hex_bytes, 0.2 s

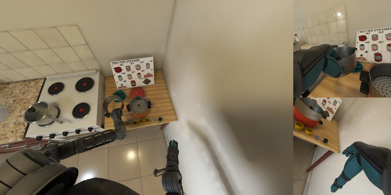R 165 763 -23, 20 98 8, 23 -13 96, 96, tips 15 -12 123, 21 106 124, 4 106 125, -13 107 122. L -218 771 269, 7 80 59, 72 37 -58, 0, tips 16 -40 123, 22 -54 126, 3 -51 124, -12 -59 120. Base. Head 25 63. Camera 1740, 0 89 45, 100 0 0

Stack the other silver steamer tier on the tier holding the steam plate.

8008008008008008000008008008008008008008008008008008008008E186276373A8A196CFFF800800800800800800800800800800800800800800800800800
